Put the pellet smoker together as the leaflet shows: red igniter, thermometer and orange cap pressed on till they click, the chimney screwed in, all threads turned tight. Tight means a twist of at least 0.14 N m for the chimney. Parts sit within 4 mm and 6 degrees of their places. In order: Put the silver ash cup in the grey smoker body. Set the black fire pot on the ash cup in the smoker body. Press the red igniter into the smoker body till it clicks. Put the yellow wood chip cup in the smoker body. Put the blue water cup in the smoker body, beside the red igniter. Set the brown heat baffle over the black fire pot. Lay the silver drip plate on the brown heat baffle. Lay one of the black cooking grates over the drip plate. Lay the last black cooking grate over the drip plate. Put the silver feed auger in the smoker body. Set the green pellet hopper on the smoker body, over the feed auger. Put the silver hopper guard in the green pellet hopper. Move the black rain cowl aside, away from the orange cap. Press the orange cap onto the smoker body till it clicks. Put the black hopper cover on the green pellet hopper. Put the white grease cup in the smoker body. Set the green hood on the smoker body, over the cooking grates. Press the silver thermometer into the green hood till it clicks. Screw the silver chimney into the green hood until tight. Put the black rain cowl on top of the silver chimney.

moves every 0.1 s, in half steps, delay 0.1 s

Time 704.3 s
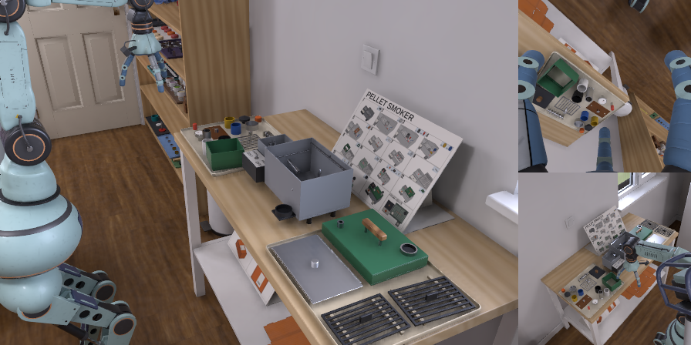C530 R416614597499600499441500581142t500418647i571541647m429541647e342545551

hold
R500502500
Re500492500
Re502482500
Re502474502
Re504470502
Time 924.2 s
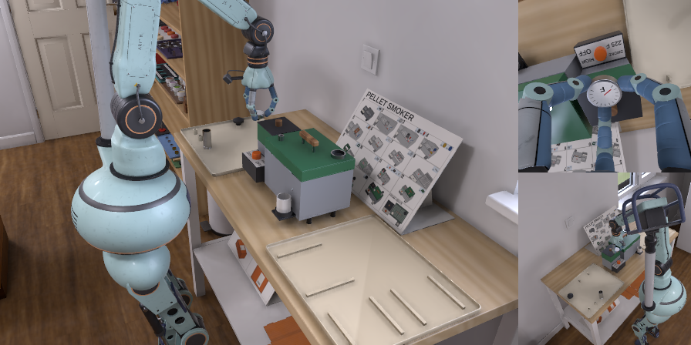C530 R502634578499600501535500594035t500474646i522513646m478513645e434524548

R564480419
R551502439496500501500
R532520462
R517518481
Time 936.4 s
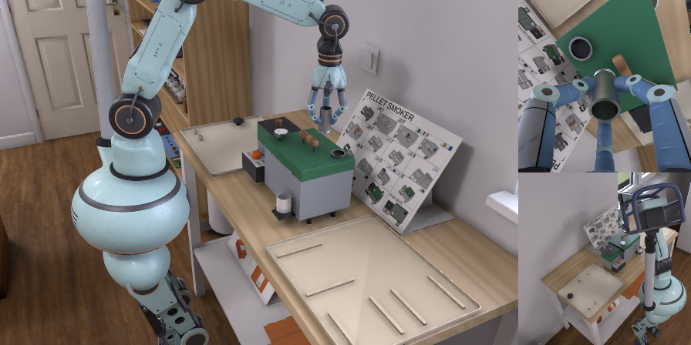C530 R548622539498600501420498560025t500479646i518511647m482510646e465535542

R524542474500498498500
R509528492
Rt500511495i486490492m513492493
R500502500t500510496i487491494m511493495
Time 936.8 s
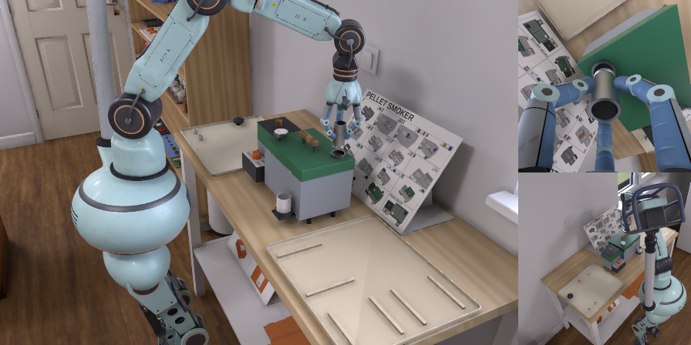C530 R555629532499600501419499558025t500479646i518511647m482510646e472540539

Ri488491494m511494495
R500500500t500510496
hold
R500506502498500500500
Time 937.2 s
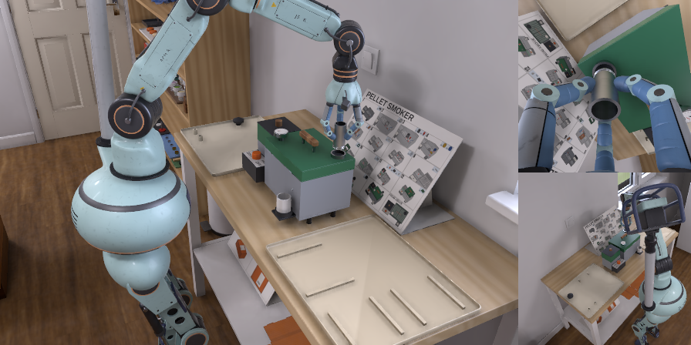C530 R555629532499600500419499558026t500479647i518510647m482510646e472540539

R501520504496500501500
R501526506
R501520504
R500512500
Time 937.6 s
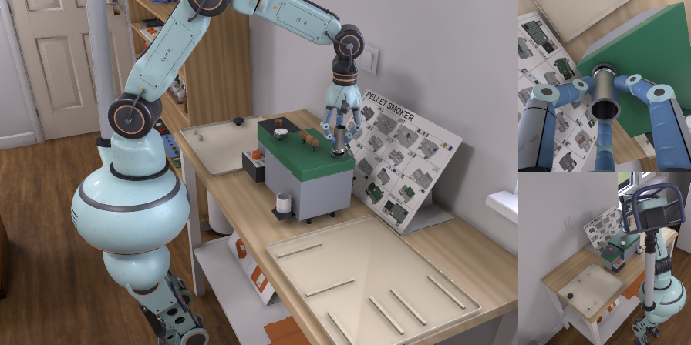C530 R555633533499600499419500558026t500479647i519510647m482510646e474541540

R500504502
R498500502
R496500501
R495500497
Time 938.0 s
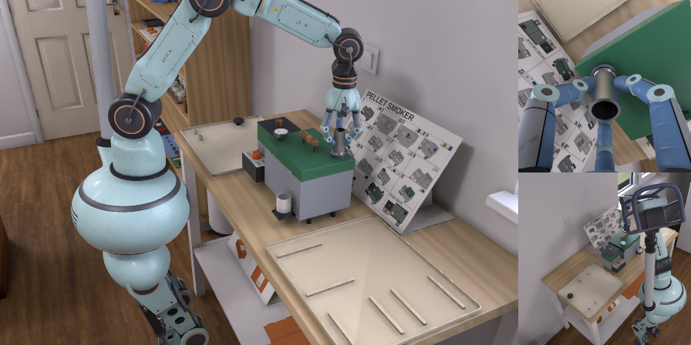C530 R555634533499600499419500558026t500479647i519510647m482510646e474541540

R501500492
R505500495
R506500501
R505500505
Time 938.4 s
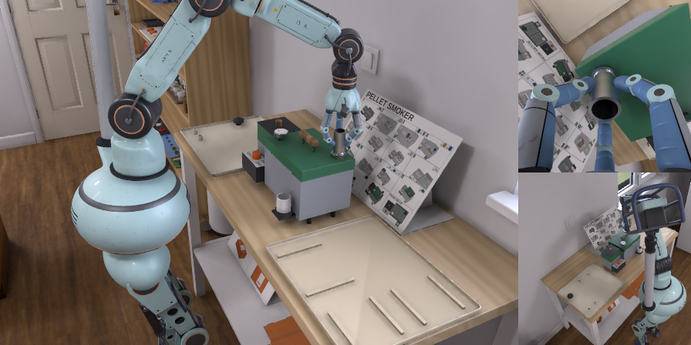C530 R555634532499600499419500558026t500479647i519510647m482510646e474541540

R499500506
R496502503
R498504498i487492494m510493495
R500504498
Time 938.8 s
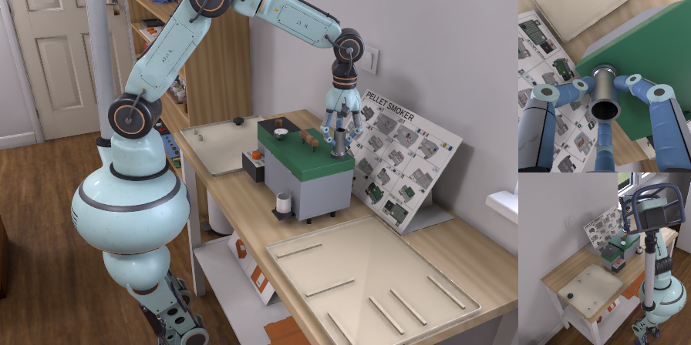C530 R555635533499600499419500558026t500479647i519510647m482511646e474541540

Ri486492493m511492494
Ri487492494m510493495
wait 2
R500502500500544500500
R500502500500588500500
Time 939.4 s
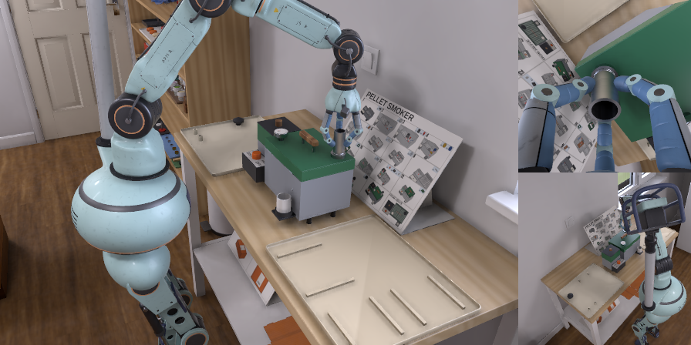C530 R555635533499600499427500568026t500479647i519510647m482510646e474541540

R500502500500604500500i487492493
R502502498500604500500t500512495i485491492m512491494
R502502498500606500500t500513494i483490491m514491492
R500502498500604500500t500514494i483489491m515490492
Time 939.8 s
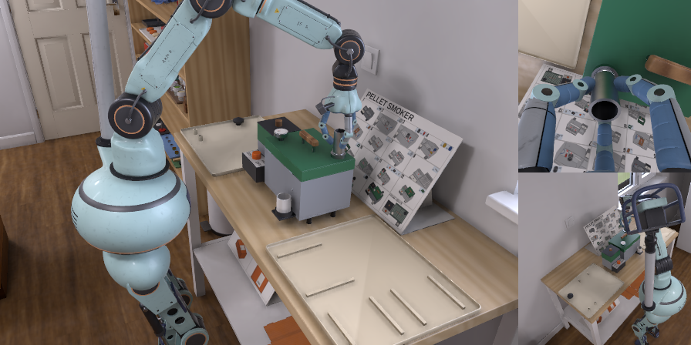C530 R555635533498600499485501599025t500479646i518510647m482510646e474541540

R500502498500606500500
R500502498500604500500
R500502498500602500500
R500502498500604500500
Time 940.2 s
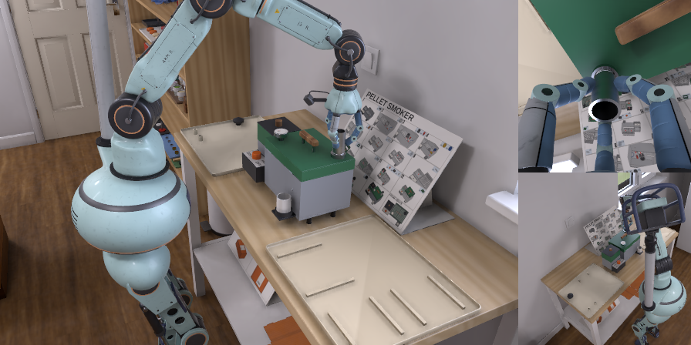C530 R555635532498600500560501580025t500480646i518510647m483510646e475541540

R500502498500604500500
R500502498500604498500
R500502498500604498500
R500502498500604500500
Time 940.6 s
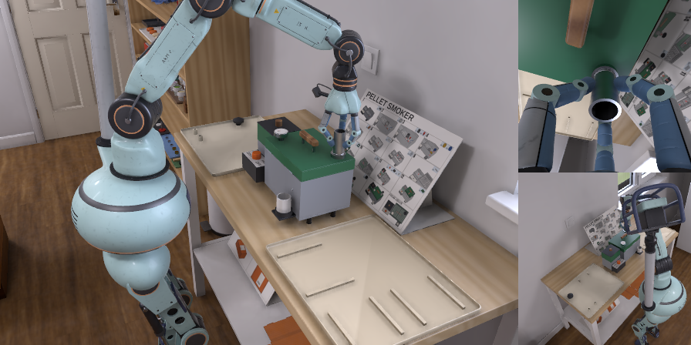C530 R555635532499600500599501514025t500479646i519510647m483510646e474541539

R500502498500604500500
R500502498500604500500
R500500500500604500500
R500502500500604500500
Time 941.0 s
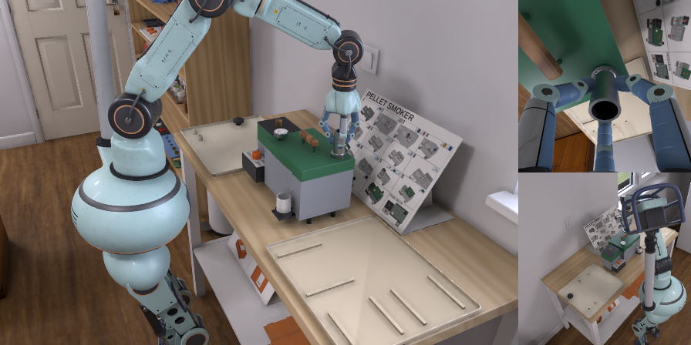C530 R555635532499600501580501440025t500479646i519510647m483510646e474541539

R498502500498606498500
R498502500498606498500
R500502500500604500500
R500502500500604500500t501514494i482491491m514490493
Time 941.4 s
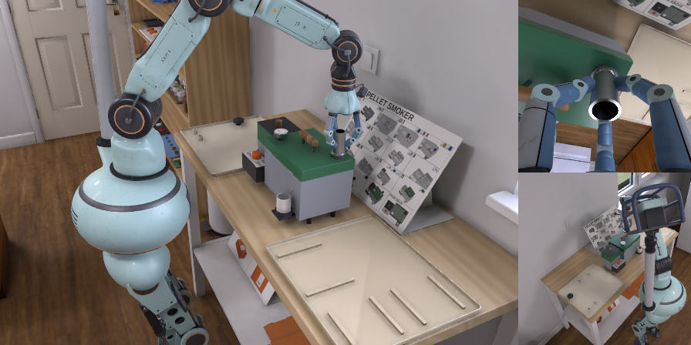C530 R555635532500600500504500400025t500479646i519510647m483510646e474541540

R500502500500602498500
R500502500500604498500
R500502500500606500500
R500502500500606500500
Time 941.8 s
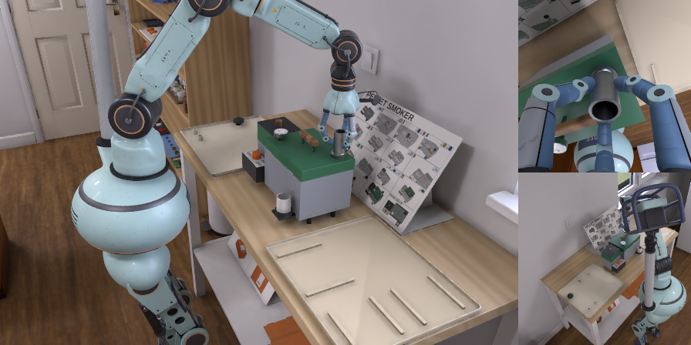C530 R555635532500600499441499420025t500479646i518511647m482510646e473540540

R500502500500606500500
R500502500500596500500
R500502500500560500500
hold
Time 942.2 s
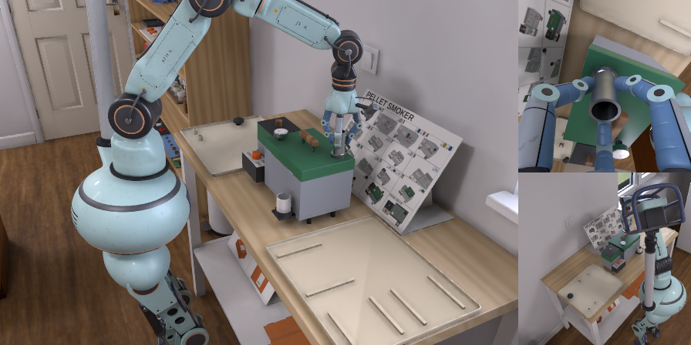C530 R555636533500600499402499479025t500479646i518511647m482510646e474541540

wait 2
Rt500507497i491494496m508495496
Rt500499500i499500500m501500500
Rt500498500i502501500m498501500
Rt500496500i504502500m497502500
Rt500491500i509505500m492505500
Rt500491500i508505500m492505500
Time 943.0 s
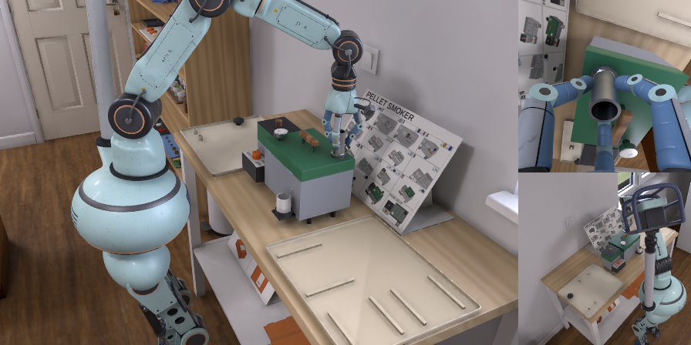C530 R555636533499600499401499484032t500476647i521512647m480511647e474541540

Rt500494500i505503500m494504500
Rt500499500m498501500
hold
hold
R500500500500476500500
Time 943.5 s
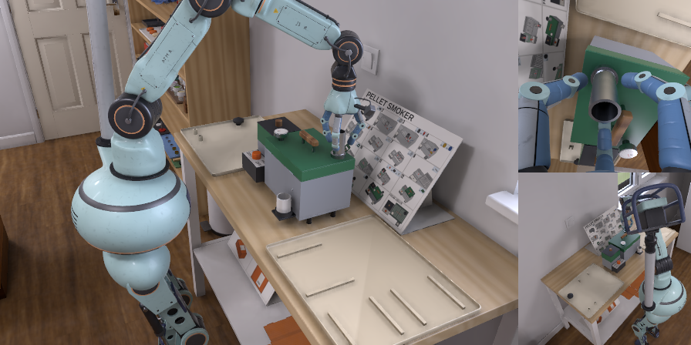C530 R555636533499600499401499483046t500469647i527516647m473515647e474541540

R500500500500432502500
R500500500498400502500
R500500500500390502500
R500498500500388502500
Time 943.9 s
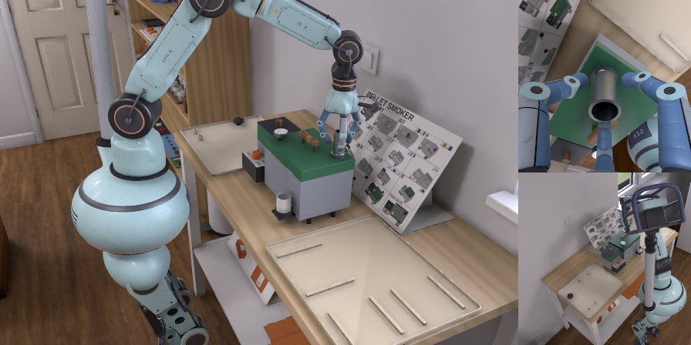C530 R555636533499600498418498443046t500469647i527516647m473515647e474541540

R500500498500390500500
R500500500500390500500
R500500500500392502500
R500500500500388502500
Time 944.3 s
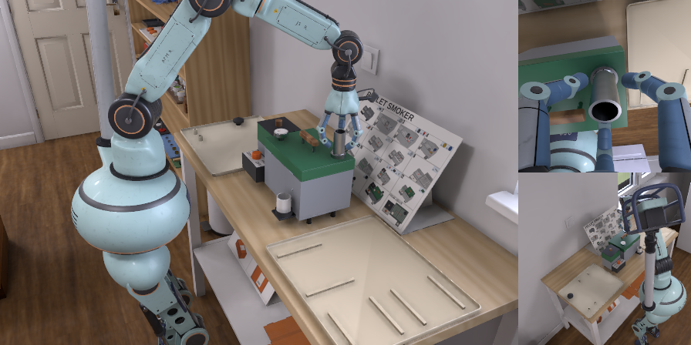C530 R555636532500600498486498401046t500469647i527516647m473515647e474541540

R500500500500388502500
R500498500500390502500
R500500500500388502500
R500500500500388502500
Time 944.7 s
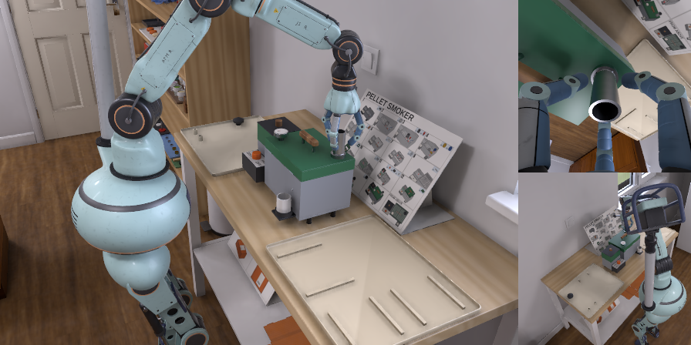C530 R555635533499600499564499423046t500469647i527516647m473515647e474541540

R500500500500390502500
R500500500500388502500
R500500500500388502500
R500500500500388502500
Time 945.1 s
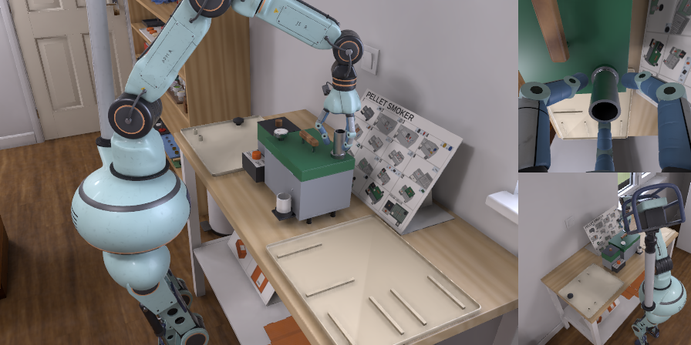C530 R555635533499600499600501496046t500469647i527516647m473515647e474541540

R500500500502390500500
R502500500502388500500
R500500498500390500500
R500500500498390502500
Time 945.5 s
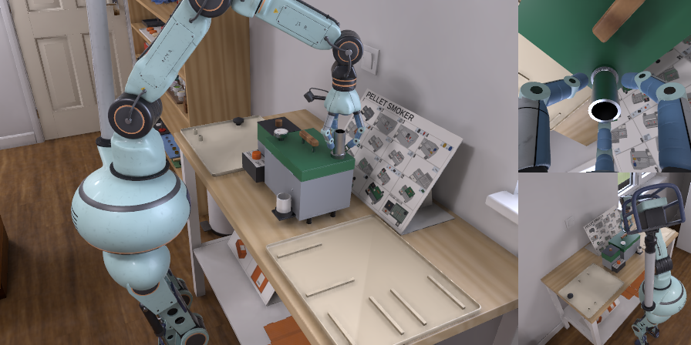C530 R555635532499600500570501571046t500469647i527516647m473515647e474541540

R500500500500388502500
R500500500500414500500t500505500i495497500m504498500
R500500500500458500500
Rt500505500i495497500m505498500
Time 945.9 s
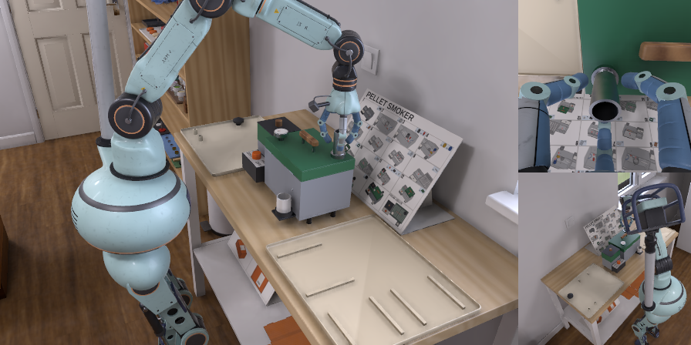C530 R555635532499600499501501600044t500470647i526516647m474515647e474541540

Rt500505500i495497500m505497500
Rt500505500i495497500
Rt500505500i495497500m504497500
Rt500505500i495497500m505497500
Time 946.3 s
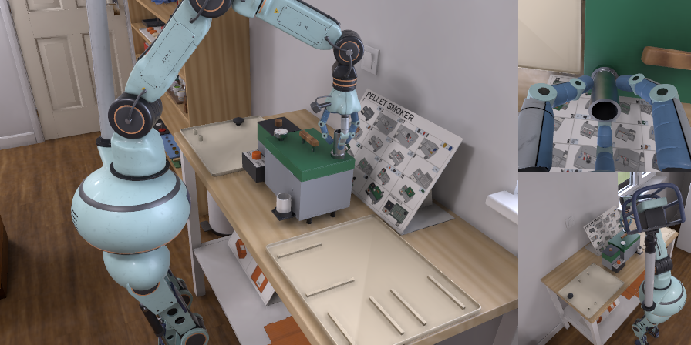C530 R555635532499600499496501600031t500477647i520512647m479512647e474541540

Rt500503499i495497498m504498499
Rt500508496i489493494m510494495
Rt500512494i484490490m516491491
R500500500500524500500t500513494i483490490m517490491
R500500500500568498500t500513494m516491491
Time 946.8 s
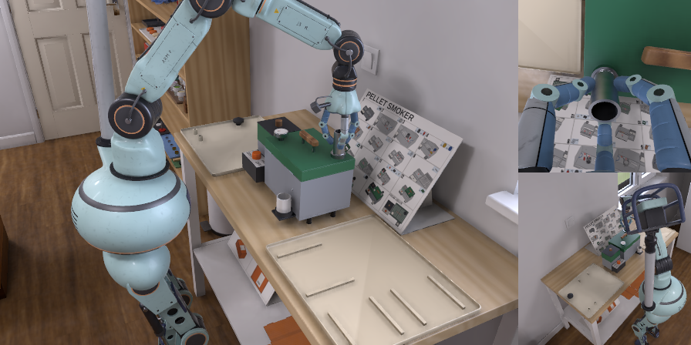C530 R555636532499600499499501600026t500479646i518510647m482511646e474541540

R500500500500600498500
R500500500500610500500m515491492
R500502500500612500500i483491491
R500502500500610500500
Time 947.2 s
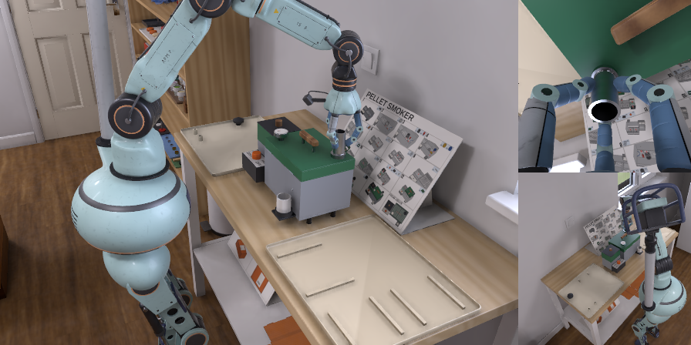C530 R555636532499600499566501575026t500479646i518510647m482511646e474541540

R500500500500610500500
R500502498500612500500
R500502498500612498500
R500500498500610498500
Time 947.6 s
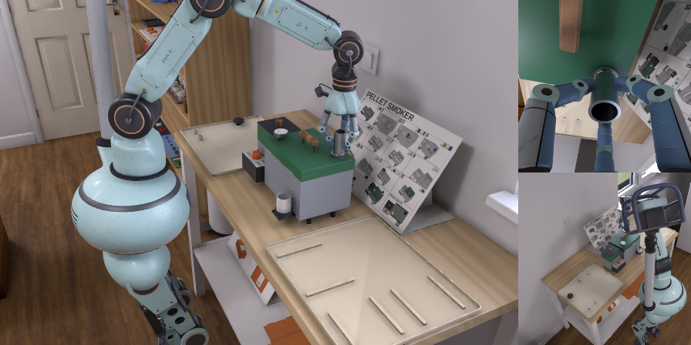C530 R555636533499600499600501502026t500479646i518510647m482511646e474541540

R500500500500612500500
R500502500500610500500
R500502500500610500500
R500500498500610500500
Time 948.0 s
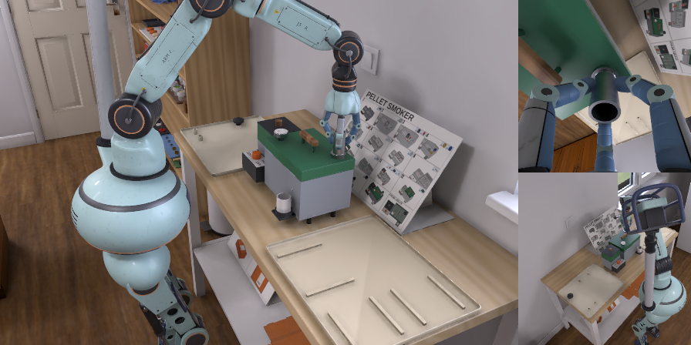C530 R555636533499600500562500421026t500479646i518510647m482511646e474541540

R500500498500612500500
R500500500498612498500
R500500500498610498500
R500502500500610500500
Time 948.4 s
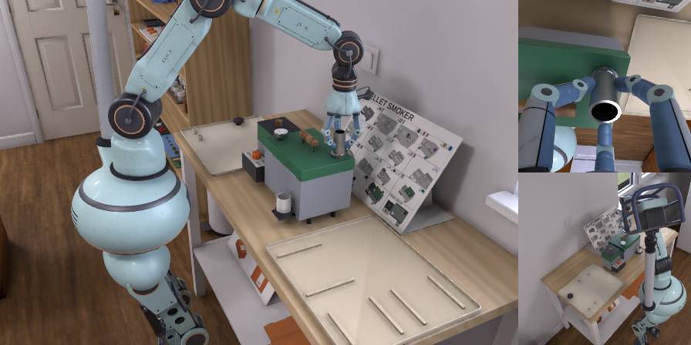C530 R555636532499600499493499400026t500479646i518510647m482511646e474541540

R500502498500612500500
R500500500500612500500
R500500500500610498500
R500500500500608498500m515490492
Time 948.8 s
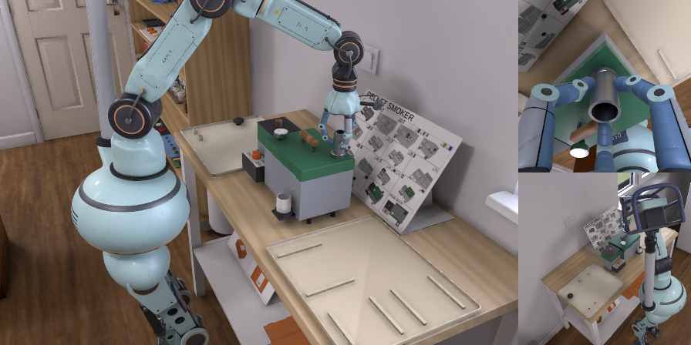C530 R555636532499600500421499439026t500479646i518510646m482511646e474541540

R500500500500584500500
R500500500500542500500
hold
hold
